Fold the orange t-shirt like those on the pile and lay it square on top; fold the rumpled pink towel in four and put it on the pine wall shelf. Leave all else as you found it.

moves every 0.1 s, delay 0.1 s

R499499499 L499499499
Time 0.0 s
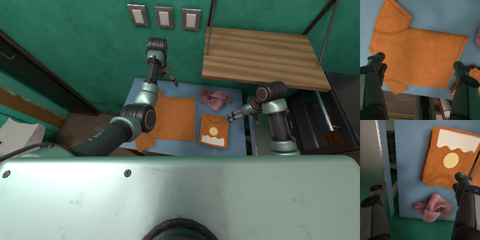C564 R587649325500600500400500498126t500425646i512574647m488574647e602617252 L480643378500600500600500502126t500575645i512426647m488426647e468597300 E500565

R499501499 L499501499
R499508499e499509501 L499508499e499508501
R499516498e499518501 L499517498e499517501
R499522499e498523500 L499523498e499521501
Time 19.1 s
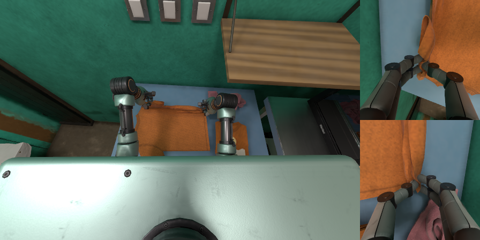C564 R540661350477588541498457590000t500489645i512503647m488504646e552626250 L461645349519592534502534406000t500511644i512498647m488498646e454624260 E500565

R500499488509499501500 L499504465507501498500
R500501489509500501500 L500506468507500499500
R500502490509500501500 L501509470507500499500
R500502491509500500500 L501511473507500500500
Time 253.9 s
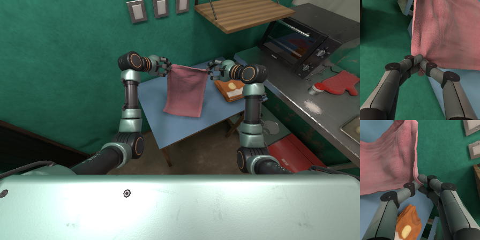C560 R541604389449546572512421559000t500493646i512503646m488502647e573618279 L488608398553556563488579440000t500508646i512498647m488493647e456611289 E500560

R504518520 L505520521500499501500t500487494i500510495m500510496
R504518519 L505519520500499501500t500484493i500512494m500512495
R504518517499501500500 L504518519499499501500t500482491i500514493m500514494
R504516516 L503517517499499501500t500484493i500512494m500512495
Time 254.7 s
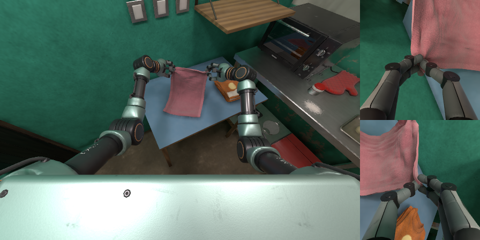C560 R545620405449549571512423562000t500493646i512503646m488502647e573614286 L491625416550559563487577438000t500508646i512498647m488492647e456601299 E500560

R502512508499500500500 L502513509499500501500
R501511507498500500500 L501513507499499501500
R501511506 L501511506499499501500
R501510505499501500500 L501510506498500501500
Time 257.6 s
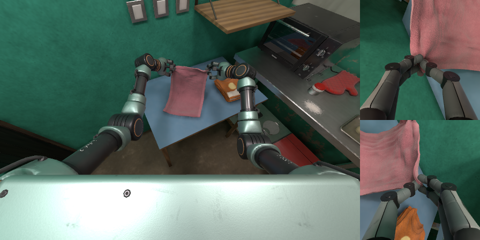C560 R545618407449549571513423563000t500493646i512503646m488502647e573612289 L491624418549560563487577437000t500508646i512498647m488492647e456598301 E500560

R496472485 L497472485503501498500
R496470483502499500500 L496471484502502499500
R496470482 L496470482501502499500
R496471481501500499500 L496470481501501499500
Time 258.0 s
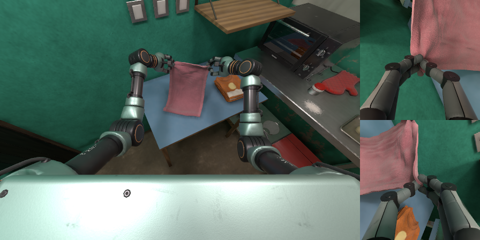C560 R544606401449547572513421560000t500493646i512503646m488502647e574613287 L490613412552557564488579440000t500508646i512498647m488492647e456602298 E500560

R495471480502500499500 L496471480502501499500
R495472479 L495472479
R495474479501500500500 L495474480501501498500
R496476480501500500500 L495476480
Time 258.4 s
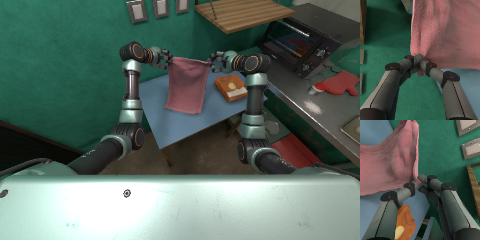C560 R542595393449546573512420559000t500493646i512503646m488502647e574614286 L489600404553555565488580442000t500508646i512498647m488492647e456605295 E500560

R496479482501500500500 L496480482501501499500
R496482483501500500500 L496482483501501500500
R496484484501500500500 L496484484
R497486485 L497486485501500500500
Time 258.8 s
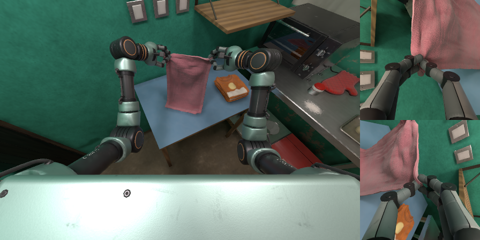C560 R541585385450545574512419557000t500493646i512503646m488502647e574615285 L487591396555553565489581443000t500508646i512498647m488492647e456607293 E500560

R497488487 L497488487
R497489488501499500500 L498489487
R497490489 L498490489
R499494492 L498494493
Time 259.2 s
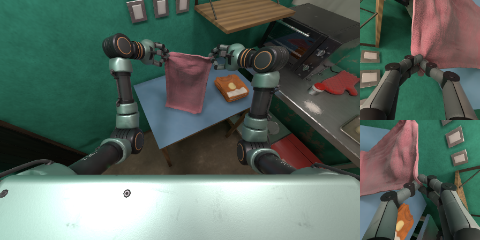C560 R539580380449544574512418557000t500493646i512503646m488502647e574615285 L486586390555553565489582443000t500508646i512498647m488492647e456608292 E500560

L499497497
hold
hold
hold
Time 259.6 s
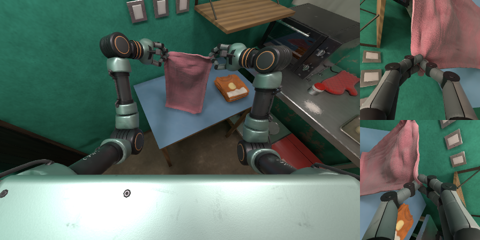C560 R539579378449544574511418556000t500493646i512503646m488502647e574615285 L485585389555553565489582443000t500508646i512498647m488492647e456608292 E500560

hold
hold
L500499500
hold
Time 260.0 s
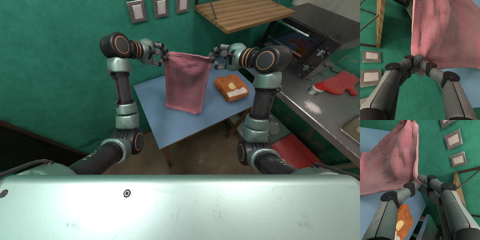C560 R539579378449544574511418556000t500493646i512503646m488502647e574615285 L485585389555553565489582443000t500508646i512498647m488492647e456608292 E500560

hold
hold
L499498498
hold
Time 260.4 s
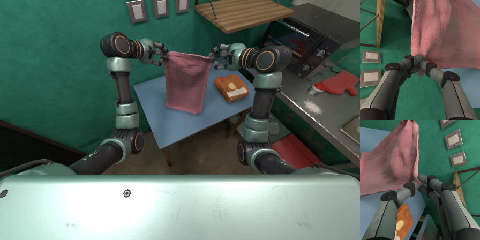C560 R539579378449544574511418556000t500493646i512503646m488502647e574615285 L486585389555553565489582443000t500508646i512498647m488492647e456608292 E500560

hold
hold
L500499499
hold
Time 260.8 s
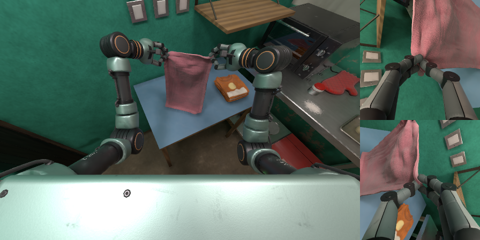C560 R539579378449544574511418556000t500493646i512503646m488502647e574615285 L485585389555553565489582443000t500508646i512498647m488492647e456608292 E500560

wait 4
R499497500500501500500
R499494500 L500497499
R499492500 L500496499501500500500
R500490501 L500496499
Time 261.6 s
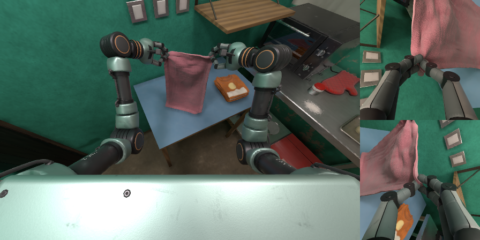C560 R539578378449544574512418557000t500493646i512503646m488502647e573614286 L486585389555553565489582443000t500508646i512498647m488492647e456608293 E500560

R500490501 L500496499
R499491501 L500496499
R499492501 L499497499
R499493500501501500500 L499497499
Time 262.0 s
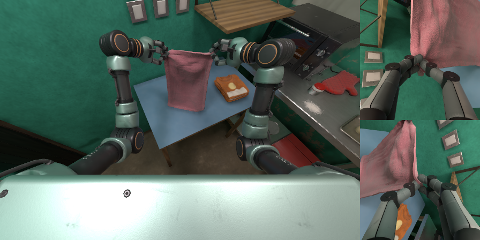C560 R539575379449544574512418557000t500493646i512503646m488502647e572612289 L486583389555552565489582444000t500508646i512498647m488492647e456607293 E500560

hold
hold
R500498499 L500499498
hold
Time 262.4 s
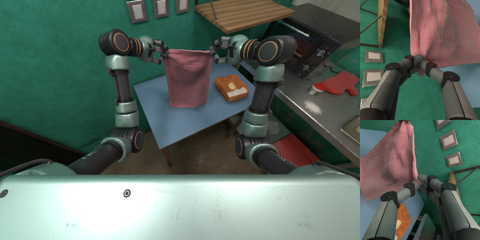C560 R539573380450544575512418556000t500493646i512503646m488502647e572612289 L486583389555552565489582444000t500508646i512498647m488492647e456607293 E500560

hold
hold
hold
hold
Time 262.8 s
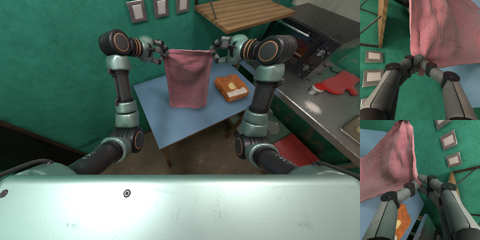C560 R539573380450544575512418556000t500493646i512503646m488502647e572612290 L486583389555552565489582444000t500508646i512498647m488492647e456607293 E500560

hold
hold
hold
hold
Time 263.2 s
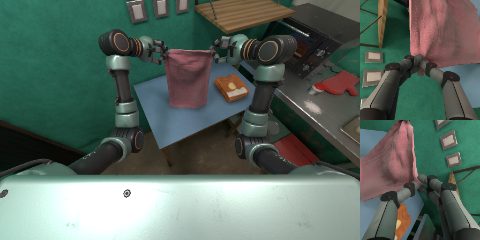C560 R539573380450544575512418556000t500493646i512503646m488502647e572612290 L486583389555552565489582444000t500508646i512498647m488492647e456607293 E500560

hold
hold
hold
hold
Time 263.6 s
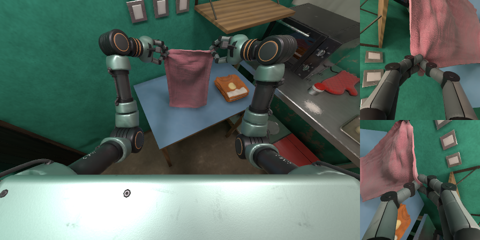C560 R539573380450544575512418556000t500493646i512503646m488502647e572612290 L486583389555552565489582444000t500508646i512498647m488492647e456607293 E500560

hold
hold
R502502502 L502501503
R505505506 L504502507
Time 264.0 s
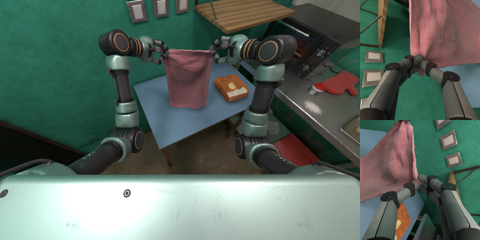C560 R539573380450544575512418556000t500493646i512503646m488502647e572612290 L486583389555552565489582444000t500508646i512498647m488492647e456607293 E500560

R506507508500499499500 L506503509
R506508509 L506504510
R506507509 L506505511
R506509510 L506506512
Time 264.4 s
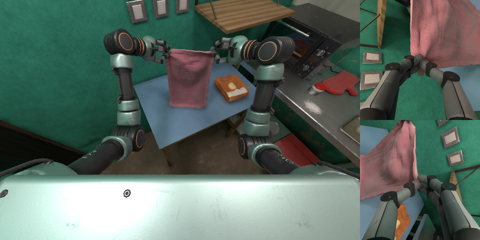C560 R541576384450544574511418556000t500493646i512503646m488502647e575611289 L488585393555552565489582444000t500508646i512498647m488492647e457606295 E500560

R506511512 L506509512
R507513513 L507511513
R507514514 L507512514501500501500
R507516515 L507514516501499501500
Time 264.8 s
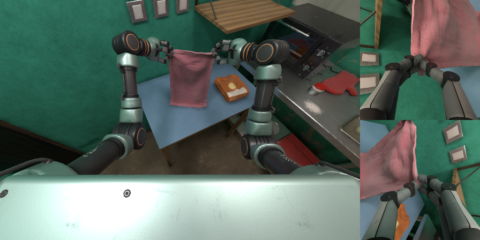C560 R544581389450544574511418556000t500493646i512503646m488502647e577611289 L491589400555552565489582444000t500508646i512498647m488492647e459604296 E500560

R507518517 L507517517
R506518518 L506518517500499501500
R506520519 L506519518500498501500
R506520519 L506519518501498501500t500486493i500511494m500511495
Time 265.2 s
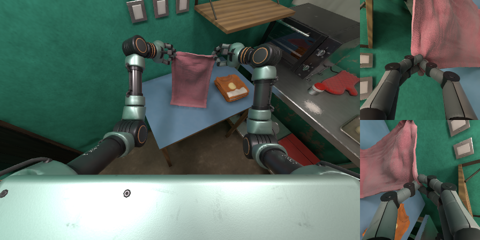C560 R547589397450544574511418556000t500493646i512503646m488502647e578611289 L494597408553553566488582444000t500508646i512498647m488492647e460602298 E500560

R506520518 L505520517t500487494i500510495m500510496
R505521518 L505521518501499501500
R504521517 L504520517501498501500t500486493i500511494m500511495
R504521517501500500500 L504520516501498501500
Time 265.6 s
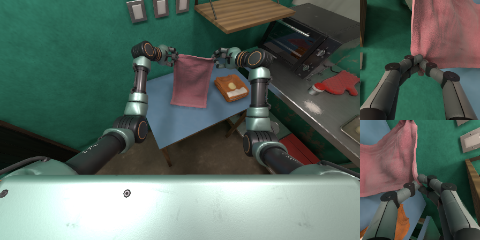C560 R550599406450544574511418556000t500493646i512503646m488502647e578609291 L496606416551553568488582444000t500508646i512498647m488492647e460598300 E500560

R504520516 L503519515501498501500t500483492i500513494m500513494
R504519514 L503519513501498501500t500487494i500510495m500510496
R503518511501500499500 L502517510
R502517509 L502516508501499500500
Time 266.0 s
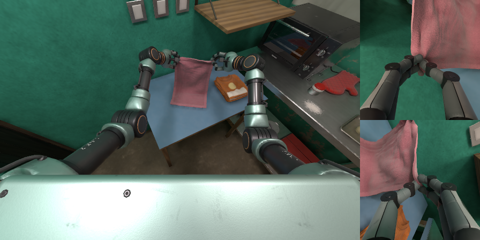C560 R551609413449544574511418556000t500493646i512503646m488502647e578607294 L498615423548553570489583445000t500508646i512498647m488492647e460594304 E500560

R501516506501500500500 L501515506502499500500
R501515505 L501514504
R501514504501501500500 L500513503
R501512503 L500512502501499501500
